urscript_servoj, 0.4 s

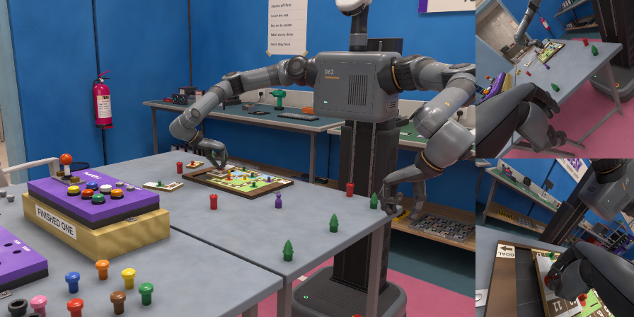R joints 27 76 -43 90 119 -105 -121, 370 -402 47, -22 9 -97, -73 65 22, 0, tips 17 41 122, 25 58 125, 6 48 122, -14 42 57. L joints 70 64 -78 51 136 -86 -104, 592 397 120, 0 -1 -100, 17 99 -1, 34, tips 17 -21 123, 26 -72 125, 6 -72 125, -13 -40 66. Torso joints 643. Base. Camera 1618 741 511, -74 -62 -25, -64 77 0
servoj([0.4760, 1.3347, -0.7432, 1.5663, 2.0780, -1.8353, -2.1171]) # right
rq_move(255) # right
set_thumb([0.017, 0.041, 0.122]) # right
set_index([0.025, 0.058, 0.125]) # right
set_middle([0.006, 0.048, 0.122]) # right
set_ring([-0.014, 0.042, 0.057]) # right
servoj([1.2243, 1.1229, -1.3630, 0.8982, 2.3702, -1.5076, -1.8192]) # left
rq_move(163) # left
set_thumb([0.017, -0.021, 0.123]) # left
set_index([0.026, -0.072, 0.125]) # left
set_middle([0.006, -0.072, 0.125]) # left
set_ring([-0.013, -0.040, 0.066]) # left
set_torso([0.643])
set_base([0.000, 0.000, 0.0000])

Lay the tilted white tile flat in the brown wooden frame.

servoj([0.4563, 1.3733, -0.7576, 1.6086, 2.0730, -1.7502, -2.1539]) # right
set_thumb([0.020, 0.062, 0.113]) # right
set_index([0.023, 0.040, 0.117]) # right
set_middle([0.006, 0.045, 0.121]) # right
set_ring([-0.013, 0.043, 0.056]) # right
servoj([1.2253, 1.1249, -1.3630, 0.9009, 2.3706, -1.5078, -1.8178]) # left
rq_move(162) # left
set_thumb([0.016, -0.021, 0.123]) # left
set_base([0.000, 0.000, -0.0003])
